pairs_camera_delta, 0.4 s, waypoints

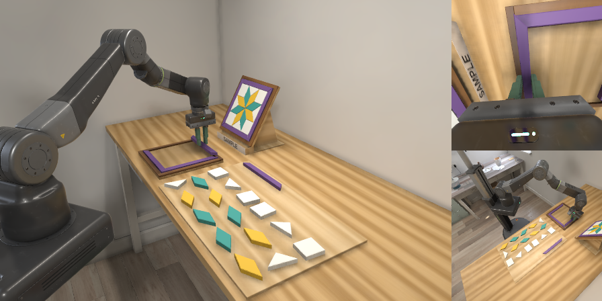R -95 -36 1423, 4 92 40, -88 22 -43, 18. Base. Camera 584, -4 -92 -40

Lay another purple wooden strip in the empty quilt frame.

position x=+0 y=+2 z=+0 grip=-18 | base forward=+0 left=+0 turn_left=+0.0
